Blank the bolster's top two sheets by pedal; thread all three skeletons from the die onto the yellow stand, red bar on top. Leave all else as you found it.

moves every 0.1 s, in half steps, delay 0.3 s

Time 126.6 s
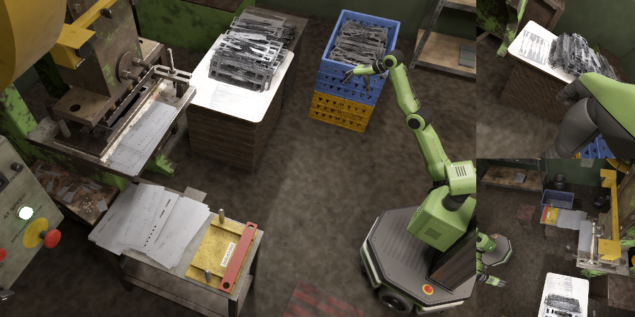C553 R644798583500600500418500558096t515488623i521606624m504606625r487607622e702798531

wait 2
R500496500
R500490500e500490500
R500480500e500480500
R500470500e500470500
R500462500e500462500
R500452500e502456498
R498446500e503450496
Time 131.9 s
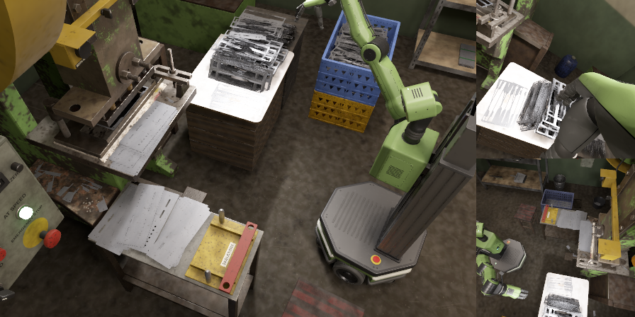C553 R578735616500600500415500553096t515488623i521606624m504606625r487607622e639735567

B526500503
B516500503
hold
B503500506
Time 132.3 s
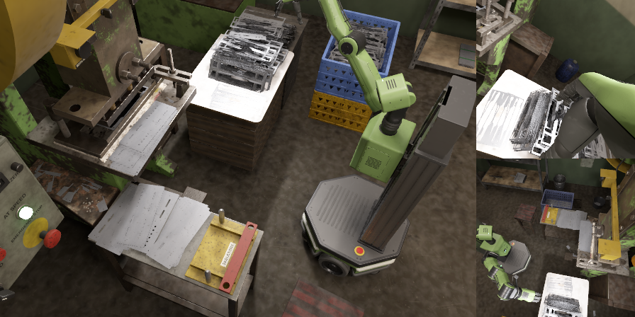C553 R559735624500600500414500551096t515488623i521606624m504606625r487607622e620735577

B505500514
B509500526
R494504499 B513501536
B517501545
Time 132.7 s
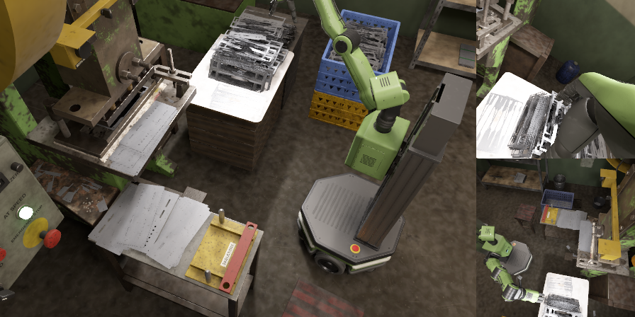C553 R553734625500600500413500550096t515488623i521606624m504606625r487607622e614734579

B520501551
B522501558
R498500498 B524502566
B526502572
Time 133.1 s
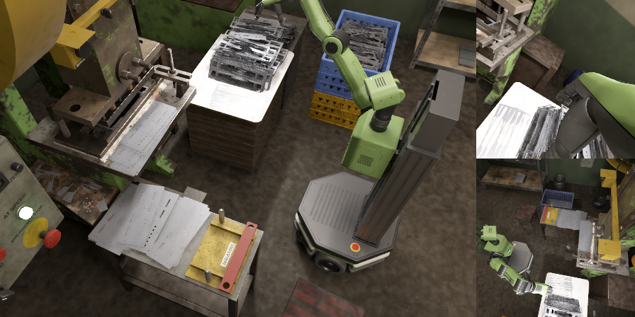C553 R532735615500600500408500540096t515488623i521606624m504606625r487607622e596734575

B528502574
B530502577
B530502580
B530502581
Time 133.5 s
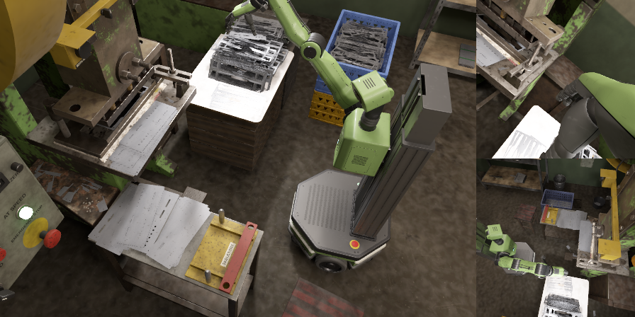C553 R503735595500600500403500523096t515488623i521606624m504606625r487607622e576734569

B530502580
B529502577
B527502574
B525502569
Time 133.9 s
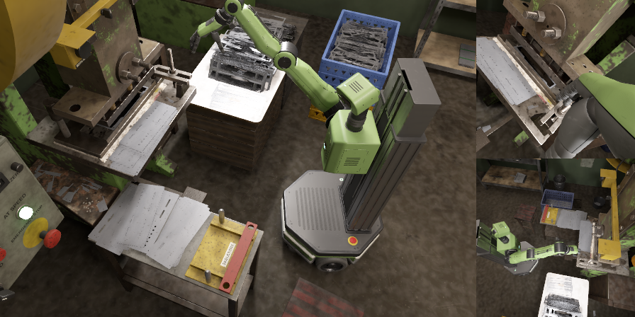C553 R467735556500600500400500496096t515488623i521606624m504606625r487607622e541735548

B524502564
B522502557
B519501549
B515501539
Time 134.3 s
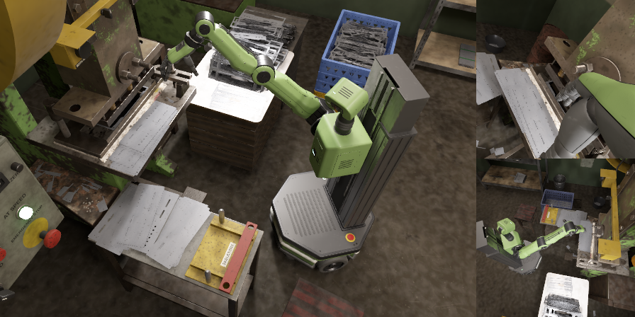C553 R448735522500600500403500477096t515488623i521606624m504606625r487607622e525735532

R503498505 B512501531
B508501523
R500500502 B504501513
R501498504
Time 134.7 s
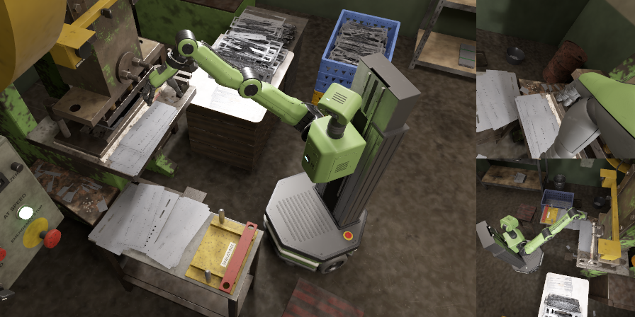C553 R438735494500600500407500462096t515488623i521606624m504606625r487607622e512735515

hold
hold
hold
hold
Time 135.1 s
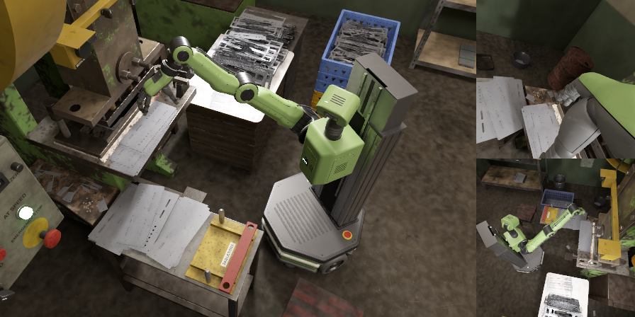C553 R436735486500600500409500458096t515488623i521606624m504606625r487607622e509735510

hold
hold
hold
hold
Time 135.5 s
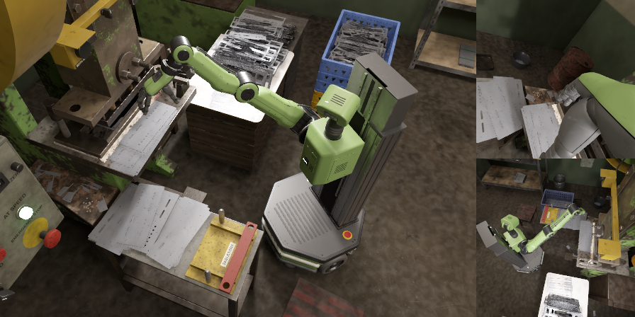C553 R436735486500600500409500458096t515488623i521606624m504606625r487607622e509735510

hold
hold
R500494500e500494500
R500484502e498488500
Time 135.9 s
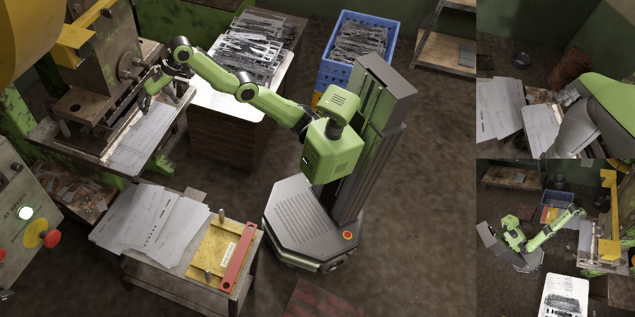C553 R436735486500600500409500458096t515488623i521606624m504606625r487607622e509735510

R500474502e498478500
R500468500e498468500
R500460500e502460500
R500450500e504452503
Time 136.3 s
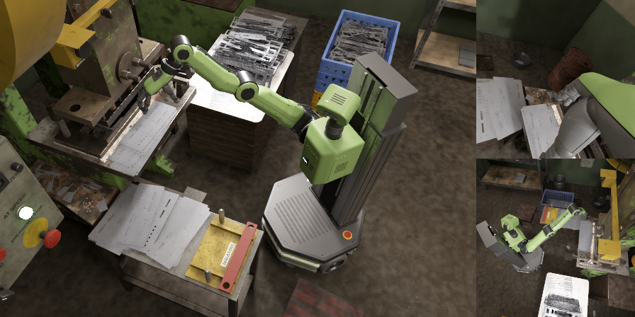C553 R436733486500600500409500458096t515488623i521606624m504606625r487607622e509733510

R500442500e506448503
R498446500e504450501
R498454498e500456500
R496454497e500456500
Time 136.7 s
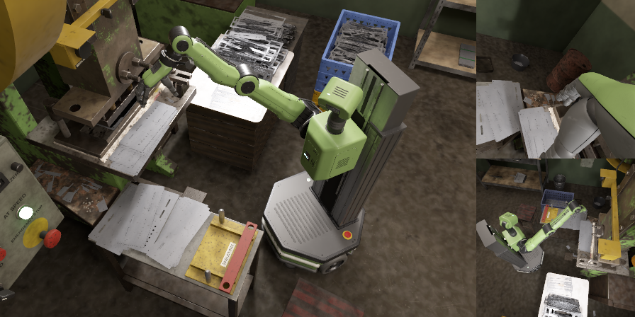C553 R436725486500600500409500458096t515488623i521606624m504606625r487607622e510725510

R498454500e500456500
R500450500e502454500
R498450500e502454500
R498452500e502454500
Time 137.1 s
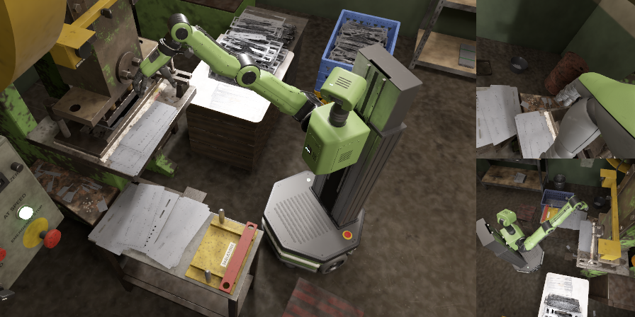C553 R436714486499600500409499458096t515488623i521606624m504606625r487607622e510714510

R498454498e502454500
R498454498e500456500
R498452498e500456500
R498454500e500456500
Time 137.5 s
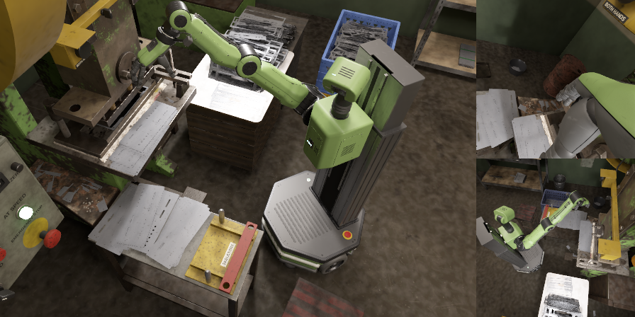C553 R436704486499600499409499458096t515488623i521606624m504606625r487607622e510704510

R498454500e500456500
R498454500e500456500
R498452500e502454500
R498452500e500456500
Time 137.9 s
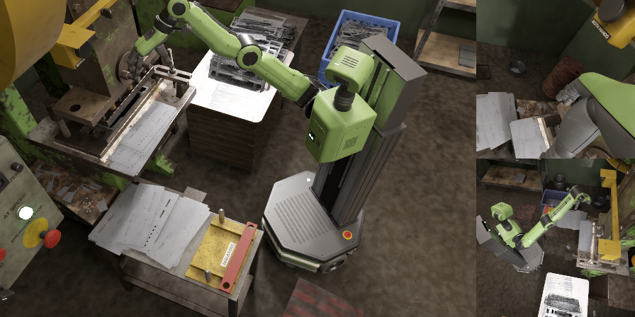C553 R436694486499600500409499458096t515488623i521606624m504606625r487607622e510694510

R498452502e500456500
R498452500e502454500
R498452500e502454500
R500456500e498458500
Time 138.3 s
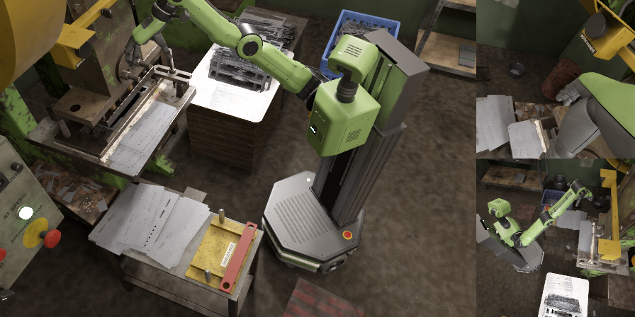C553 R436684486499600500409499458096t515488623i521606624m504606625r487607622e510684510

R498464500e494462497
R498472500e494470497
R498482500e498482500
R500492500e500492500
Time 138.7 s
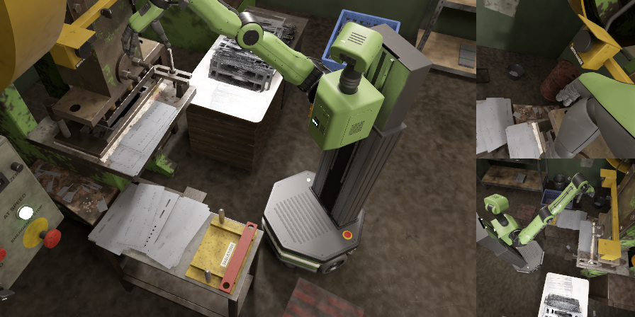C553 R436674486499600500409499458096t515488623i521606624m504606625r487607622e510675510

hold
hold
hold
hold
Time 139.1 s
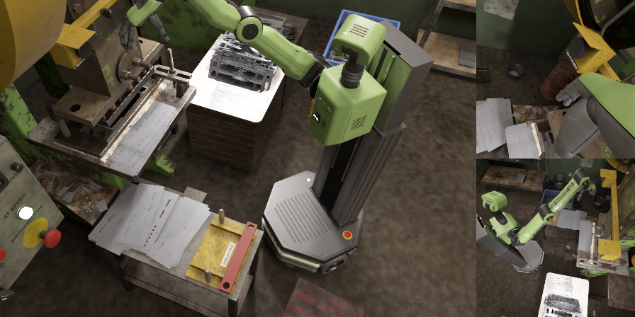C553 R436670486500600500409500458096t515488623i521606624m504606625r487607622e509670510

hold
hold
hold
R502498498
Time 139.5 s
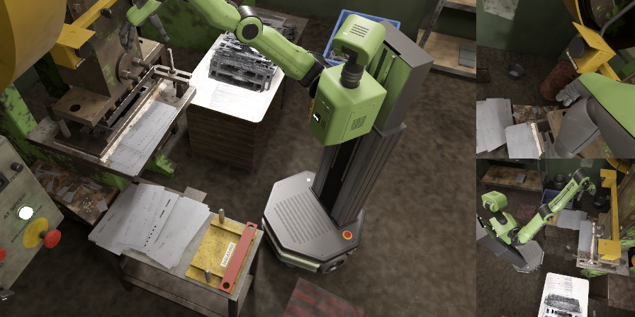C553 R436670486500600500409500458096t515488623i521606624m504606625r487607622e509670510

hold
R500500498
hold
hold
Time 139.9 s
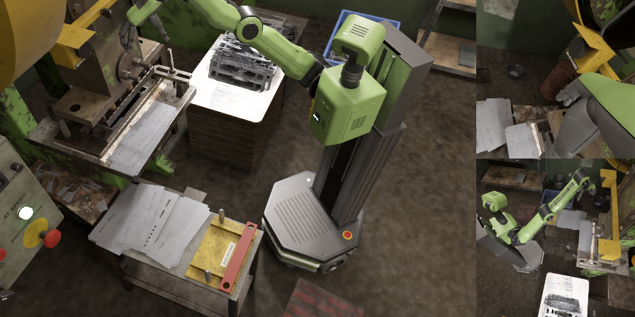C553 R436670486500600500409500458096t515488623i521606624m504606625r487607622e509670510

hold
hold
hold
hold
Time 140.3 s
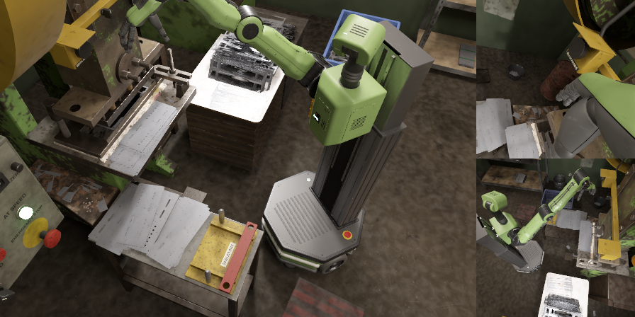C553 R436670486500600500409500458096t515488623i521606624m504606625r487607622e509670510

hold
hold
hold
hold
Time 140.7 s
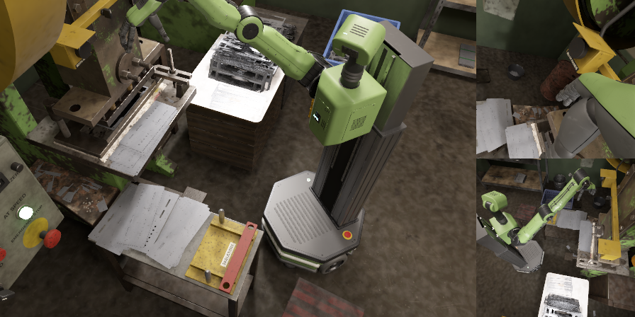C553 R436670486500600500409500458096t515488623i521606624m504606625r487607622e509670510

hold
hold
R500504502502498498500t500501500i500499500m500499500r500499500
R495524507509490495500t500509501i500491501m500491500r500491500
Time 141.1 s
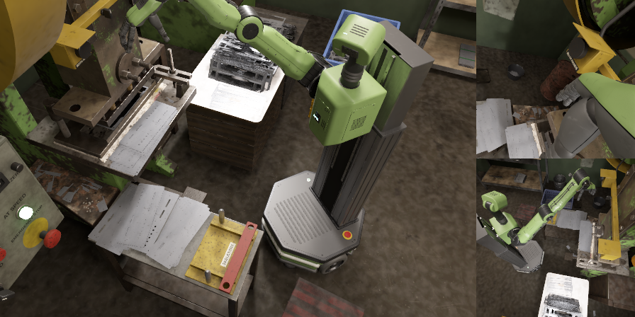C553 R436670486500600500409500458096t515488623i521606624m504606625r487607622e509670510

R487550514517480493500t500512501i500487501m500488500r500488500
R481576519526470490500t500515501i500486501m500488500r500488500
R478590523532464489500t500513500i500488500m500488500r500488500
R469594525531462495500t500512500i500489500m500488500r500488500
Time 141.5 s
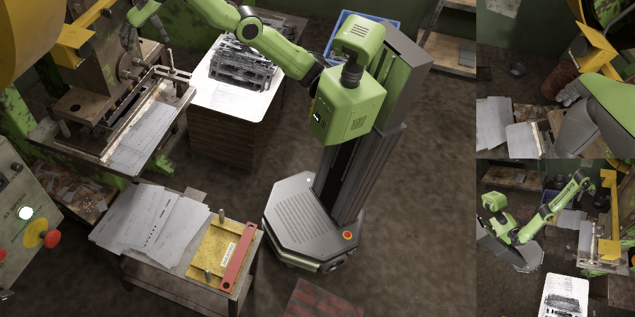C553 R436672487501600503411502455096t515491624i521602625m504604625r488604622e509670510

R459592527530464505500t500513500i500489500m500488500r500488500
R457590527528466513500t500512500i500488500m500488500r500488500
R459588525527468519500t500510500i500488500m500488500r500488500
R465584525528470525500t500509500i500487500m500488500r500488500
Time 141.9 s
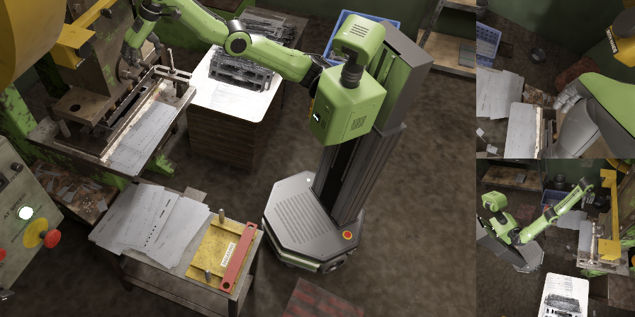C553 R429692493502596527427520435060t515510624i521583626m504585625r488585622e497690508

R477580527528472527500t500509500i500494500m500488500r500489500
R491580527530472527500t500509500i500494500m500495500r500495500
R504582525534470528500t500503500m500496500r500496500
R516590527540466525500i500498500m500499500
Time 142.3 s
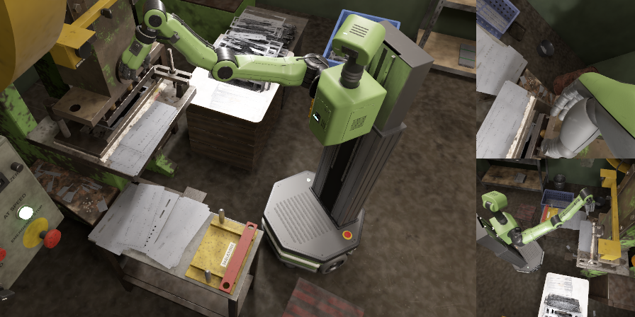C553 R421709499482589542439524424035t515521624i521570626m504572625r488572622e490710507

R521598532547462520500t500504499i500496499m500497499
R521602534553458513500t500502500i500499500m500499500
R516604535554458503500t500504499i500498499m500499499
R508604536554458493500t500499500i500501500m500500501
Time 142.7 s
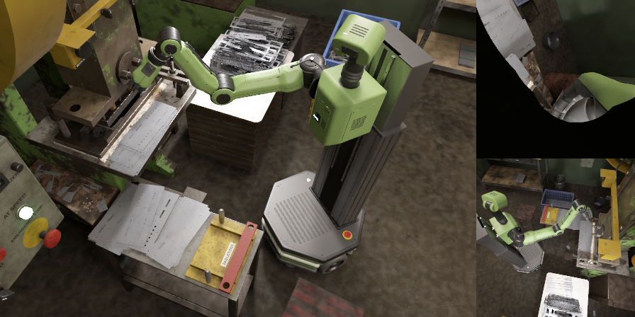C553 R420726505454569555452533419022t515528625i521564626m504565626r488565622e489741510

R498602536553460487500t500499500
R489602539550460480500
R487600540548460478500m500500499
R484590544546462479500m500500499
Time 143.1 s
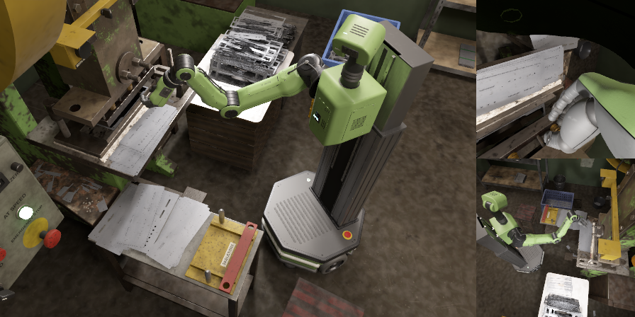C553 R422750513431542559479567428018t515530624i521563625m504564625r488564622e499769520

R482580548544462481500
R473564552541462483500
R468552555539466484500
R471538550533472487500
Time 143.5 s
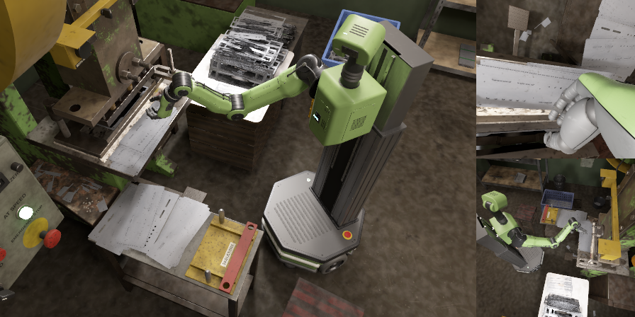C553 R419769521422534552505587452019t515530624i521563625m504564625r488564622e503775525

R479526539524480492500
R488512520513488496500
hold
hold
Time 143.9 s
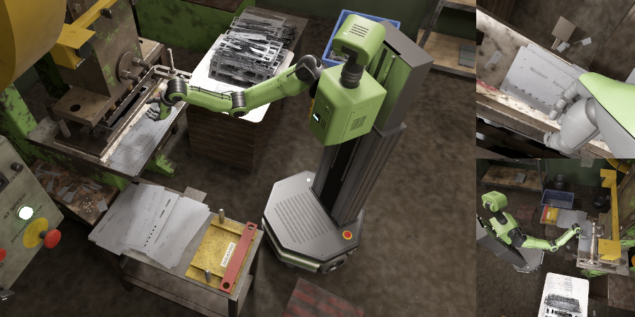C553 R413781532414530541525595482019t515530624i521563625m504564625r488564622e505777532

hold
hold
R500498502
hold
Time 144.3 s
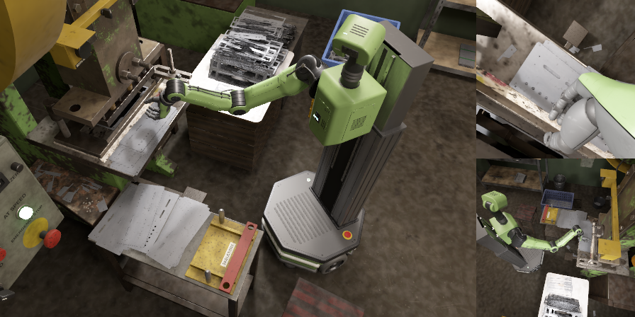C553 R411782534412529538527596489019t515530624i521563625m504564625r488564622e505777534

R500500500
hold
hold
hold
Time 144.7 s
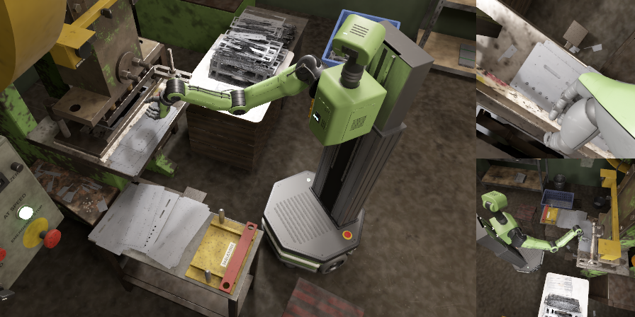C553 R411782534412529538527596489019t515530624i521563625m504564625r488564622e505777534

hold
hold
hold
hold
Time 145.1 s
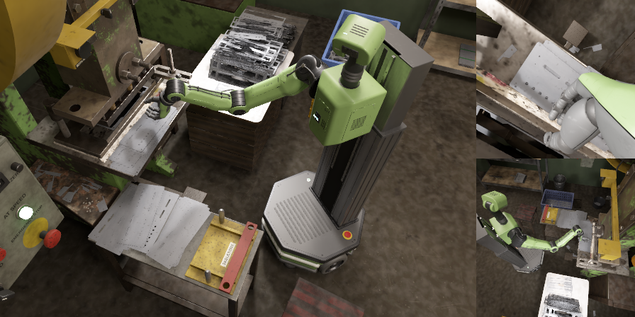C553 R411782534412529538527596488019t515530624i521563625m504564625r488564622e505777534

hold
hold
hold
hold
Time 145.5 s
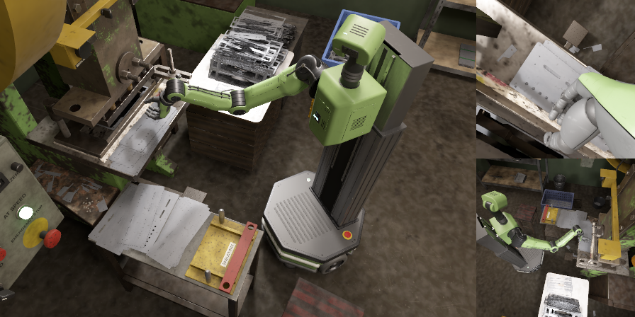C553 R411782534412529538527596488019t515530624i521563625m504564625r488564622e505777534

hold
hold
hold
hold
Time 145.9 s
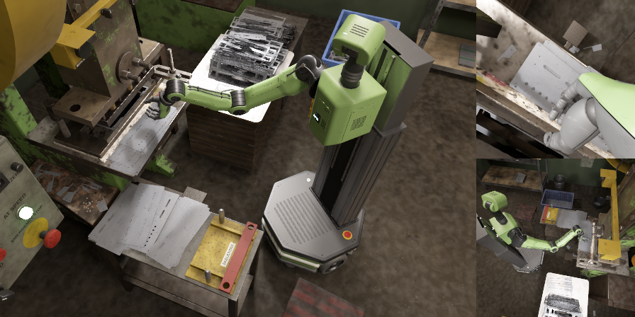C553 R411782534412529538527596488019t515530624i521563625m504564625r488564622e505777534

hold
hold
hold
hold
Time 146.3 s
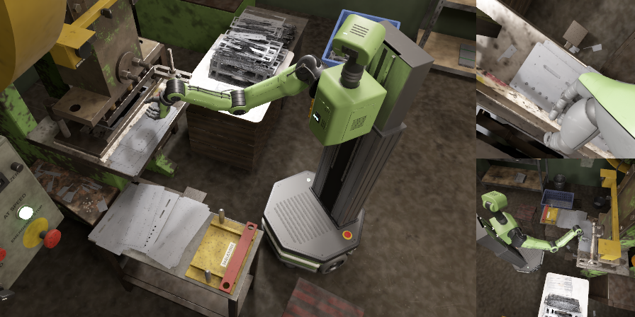C553 R411782534412529538527596488019t515530624i521563625m504564625r488564622e505777534

R485502506498502498500
R466506508497502493500
R454510510497500491500
R452514510496500489500
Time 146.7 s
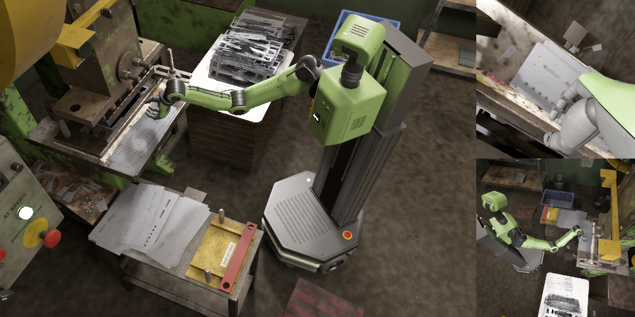C553 R411782534412529538527596488019t515530624i521563625m504564625r488564622e505777534

R456516511496500487500
R460516507494498487500
R465516504494498489500
R473514502494498489500
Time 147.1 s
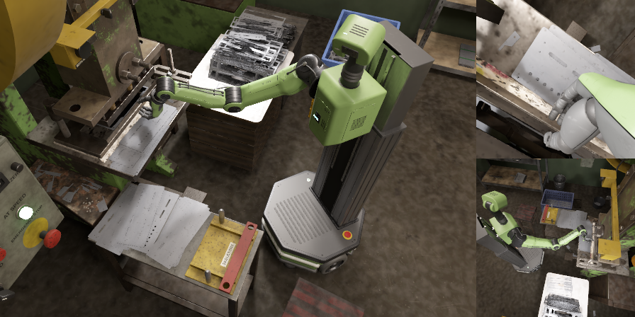C553 R402785537415536538533593486019t515530624i521563625m504564625r488564622e499769530

R482514497493496491500
R489514496495496491500
R494516497
R496516499499498496500
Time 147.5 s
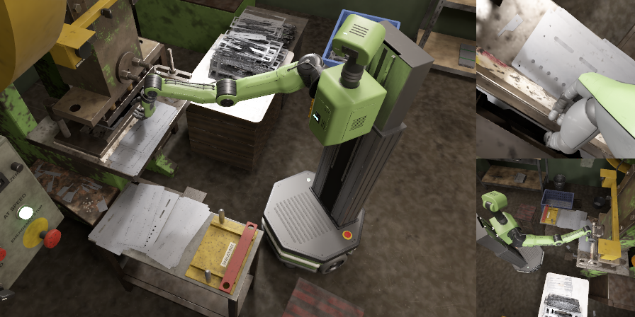C553 R395789538418545535541589483019t515530624i521563625m504564625r488564622e493756526

R498516500i500503501m500501501
hold
R504510499498504498500t500501500i500507502m500503502
R511508494499508496500i500508502m500504502
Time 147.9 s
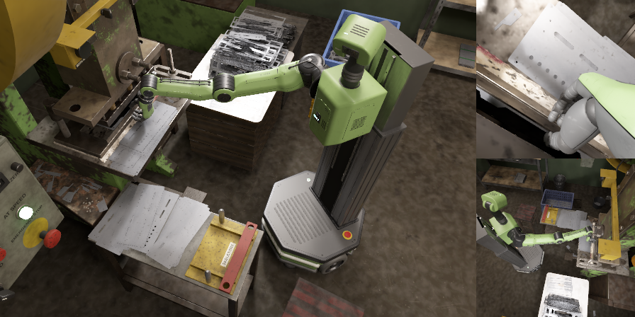C553 R393791537419549532546587481016t515529624i521560624m504562624r488564622e490748525

R517506493497510493500t500502500i501509502m500504502
R524502490497512493500i500501500m500501500
R526500488497512493500t501506500i500498500
R527500486499512496500t501506499m500499499
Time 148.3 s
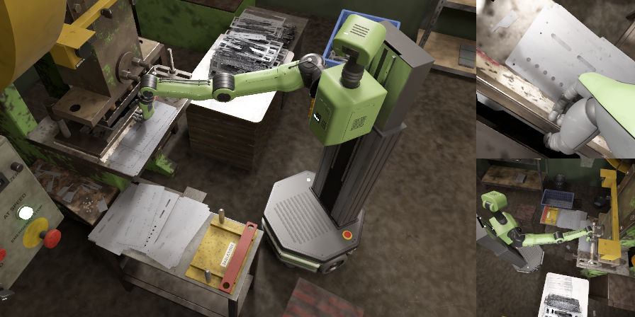C553 R394792537421551534546586480023t515527625i521564626m504564625r488564622e490749524

R522494490500508498500t501506499
R515490492502504502500t500505499
R504486489503496509500
R495488481506486515500t500500499
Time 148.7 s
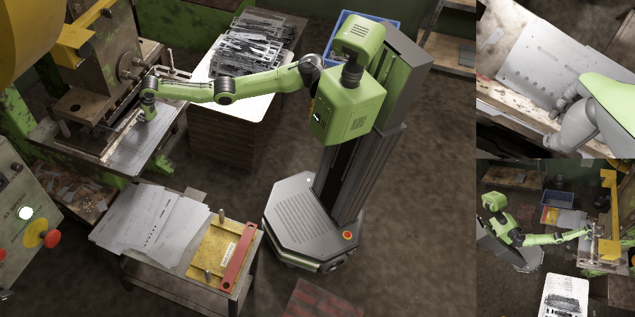C553 R400792534426554540548584474020t515530625i521565626m504564625r488564622e492755524

R487494471507478519500t500498500
R480502462507474519500t500497500
R479504458506474521500
R483504457506474521500
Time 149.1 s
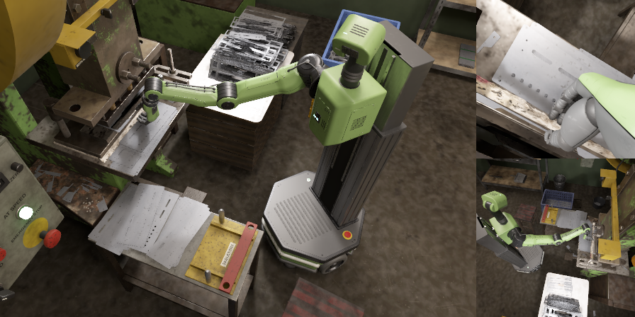C553 R400789531422549538543587477017t515533624i521564626m504564625r488564622e494760524

R487502459507476519500
R490500462505478517500
R494498466504482515500
R496498475504488511500
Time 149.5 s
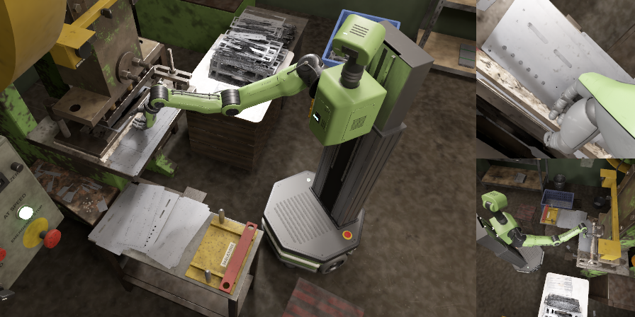C553 R396789522409534524533594489019t515530624i521564626m504564625r488564622e498767523

R498500487503492507500
hold
hold
hold
